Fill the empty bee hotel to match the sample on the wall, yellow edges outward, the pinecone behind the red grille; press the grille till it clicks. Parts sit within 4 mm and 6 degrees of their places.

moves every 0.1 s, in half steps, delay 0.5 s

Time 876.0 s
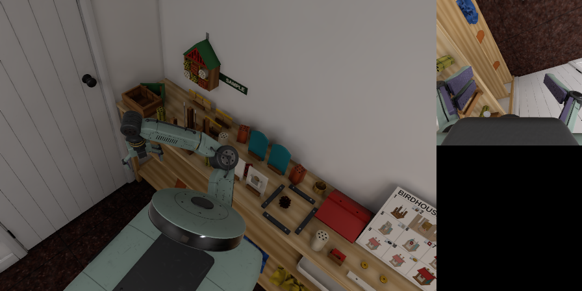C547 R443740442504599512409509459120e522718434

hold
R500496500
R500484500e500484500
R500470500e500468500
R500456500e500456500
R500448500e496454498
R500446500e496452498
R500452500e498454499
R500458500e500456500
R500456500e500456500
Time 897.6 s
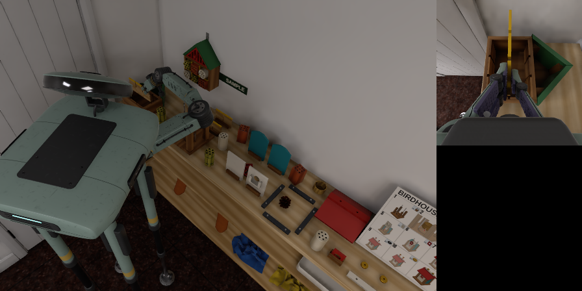C547 R416760590450575542566501575006e497711489

R500494500e479506532
R502488496497502497500e500514509
R508486493e511518496
R511484490e513516491
Re507508494
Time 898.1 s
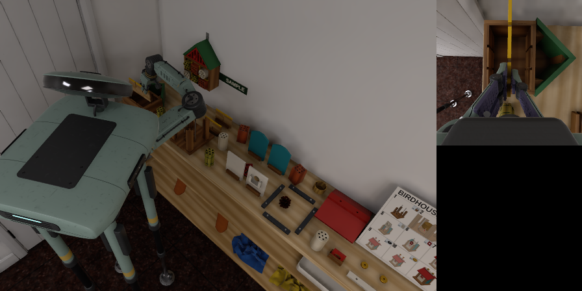C547 R416760591468591527566501575006e489710502

R503496497
hold
R500500500
hold
R497506501501498503500
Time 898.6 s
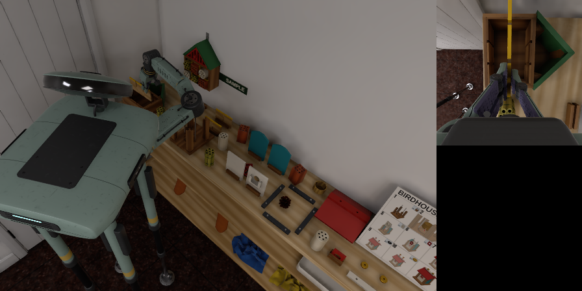C547 R417757589473594523566501575005e488713504

R497514503
R498518504
R499520502
R500520500
R501520498501500503500
R501514498
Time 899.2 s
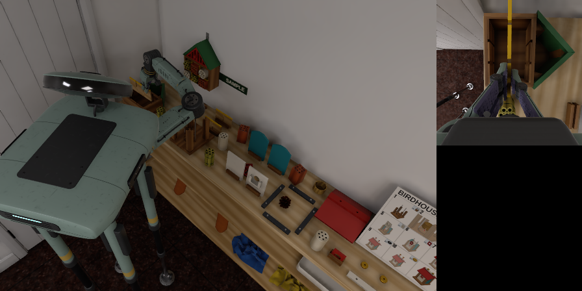C547 R417757589472593523566501575005e489713504

hold
hold
hold
R500512500501500503500
R500526500503500503500e510514493
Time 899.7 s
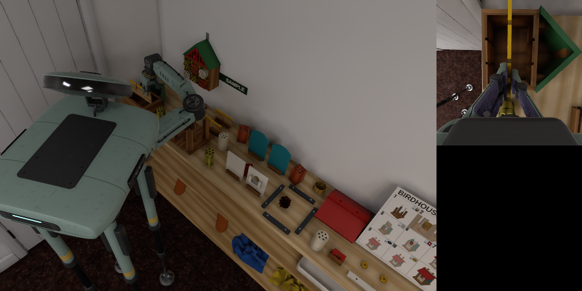C547 R417762589471593523566502575005e490717504

R500542500e509516495
R500548500
R499550502
R499548502
R497534501
R498522499
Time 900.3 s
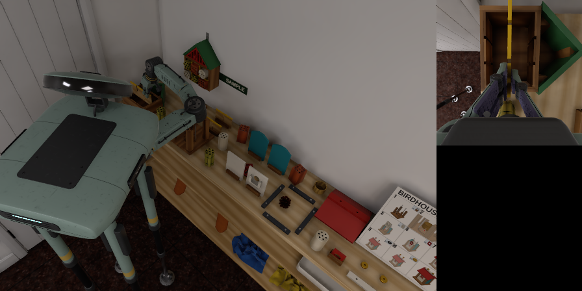C547 R418766589470592525566502575005e491719504

R500510500
hold
hold
R499504502500500500510
R499504502500500500507
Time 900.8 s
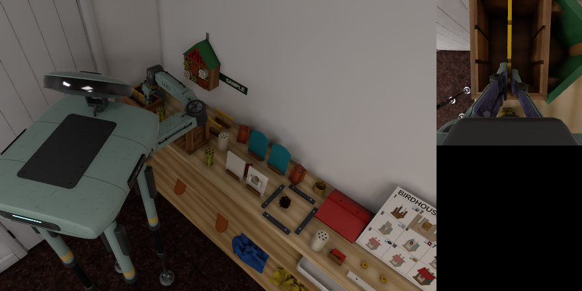C547 R417777589470592524566502575005e492724504

hold
hold
hold
hold
R500486500e499486497
R501468498
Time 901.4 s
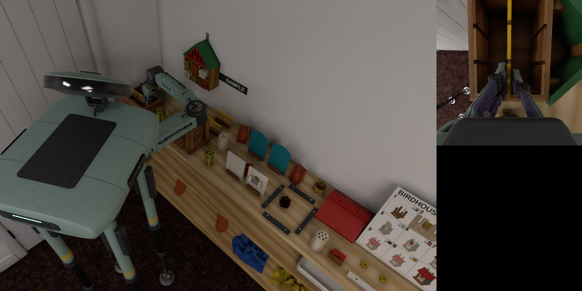C547 R417778589470592524566502575013e492725504

R505438498501500498500
R517418497502500496500e496462489
R545418492503502488500e501448474
R577430484503504479517e507446459
R599452479504504476500e512450449
R611470478505504474500e521478448
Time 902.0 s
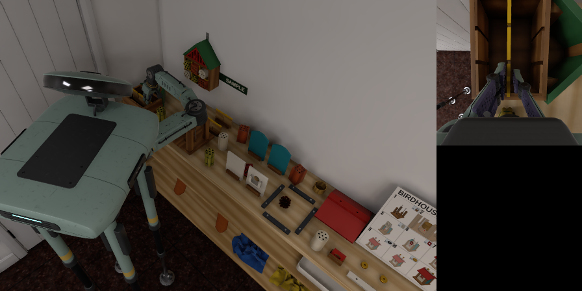C547 R417775589470592525566502575013e492723504

R617482474504504471500e528502449
R615488473503504475500e526504448
R618490468502504477500e524494438
R615490464502504481500e523494436
R614494462500504485500e521496435
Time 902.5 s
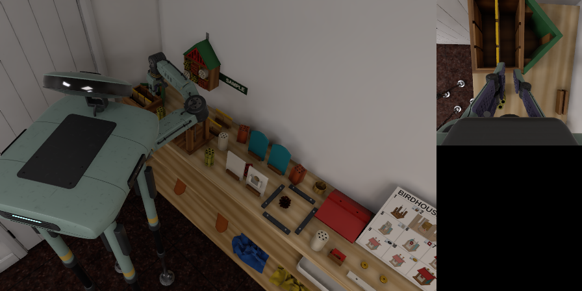C547 R432757586482594528567491574019e493711496

R613498459497504488500e518500436
R612500456e518506436
R609500453497500497500e518514436
R607504448497500503500e518524436
R602508445496500509500e515530437
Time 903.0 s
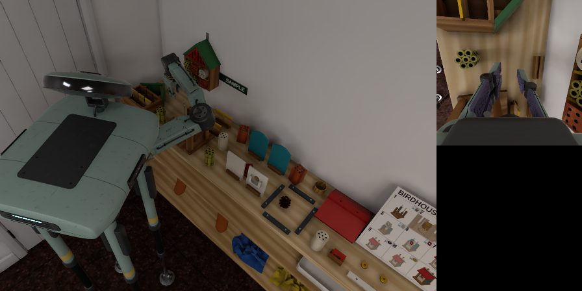C547 R462753579503595532566474571030e500710480

R600512440495498515500e515536439
R595514435495498522500e514542445
R592520432494496528500e511542452
R588528432495496531500e506534457
R574544443495496531500e505538469
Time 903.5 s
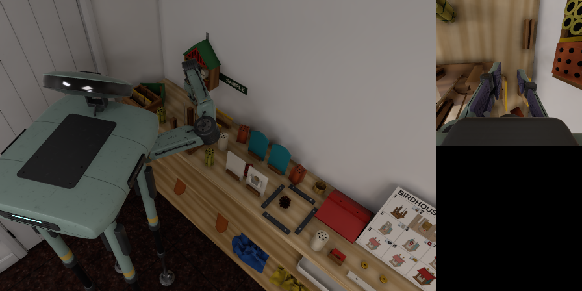C547 R490753567508595529566473570030e505713463

R554554459496498524500
R530554478497498516500
R510540493
R499520502
hold
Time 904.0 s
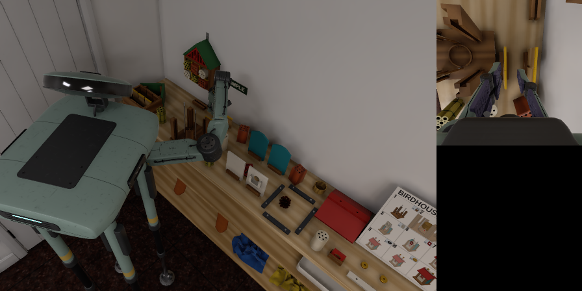C547 R517759548484595525568492573030e509725448

hold
hold
R496510500498500499486
R492522499
R488536501
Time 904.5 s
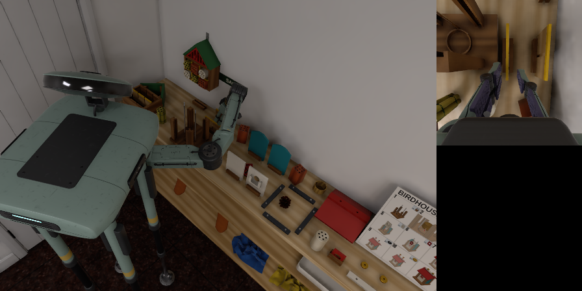C547 R522768545474594524567500574030e510732447

R489540504e501518494
R490536507e501514498
R493526506e501508503
R496516505
R497506501
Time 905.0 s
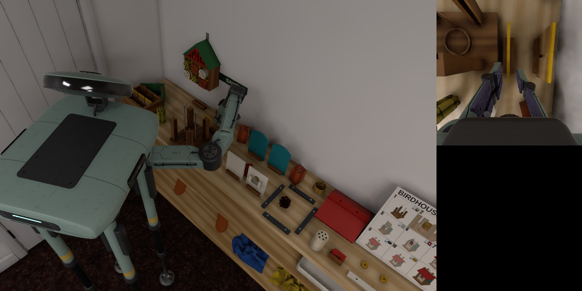C547 R521771544475594523567500574024e510733447

hold
hold
R500500500500500500484
hold
hold
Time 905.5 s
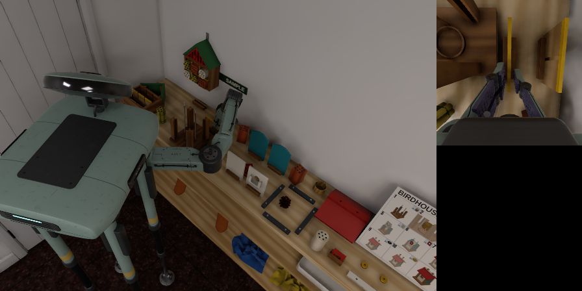C547 R519779546474594523567500574016e510736447

hold
hold
hold
hold
hold
R500486500
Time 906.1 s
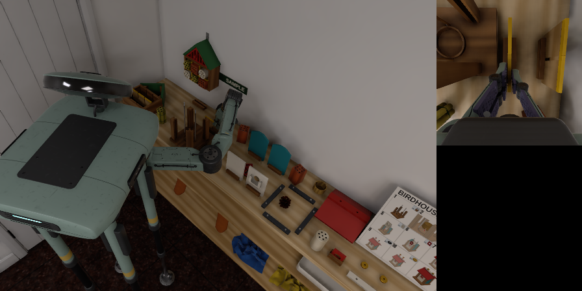C547 R519779546475594523567500574006e510736446

R499470502
R493444506499502497500
R483426512498506495500e495452506
R462424527499516488500e493438515
R443440542499526482500e490436513
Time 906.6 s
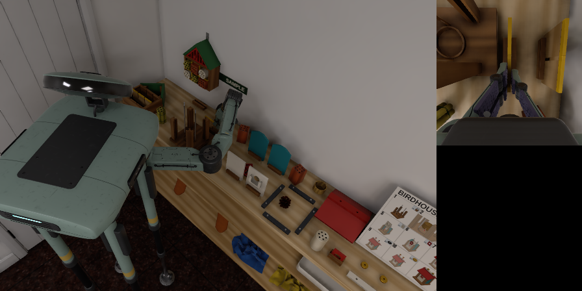C547 R519778546474594523567500574005e510736446

R430458552500532480500
R426468552502534481500
R421476552504536482500e484444535
R414478553505536485500e480440544
R409480551506536492500e484464554
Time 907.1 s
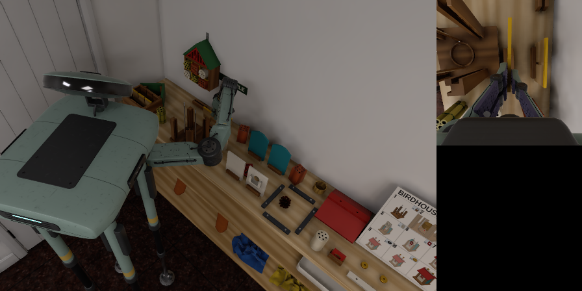C547 R514763550482596523573497569005e509727449

R403480550507536499500e488486565
R400482547509536504500e492506571
R393482546509536509500e490508576
R392486544508536512500e482498573
R393486542507536514500e476498577
